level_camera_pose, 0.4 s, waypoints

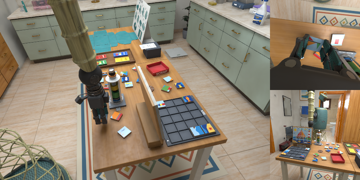R -186 590 543, 0 100 0, -4 0 100, 45. Base. Camera 653, -4 63 77, 100 6 0
R453648386500600500496500600045 B500500500

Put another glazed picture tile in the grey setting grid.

R469615386500600500468500595030
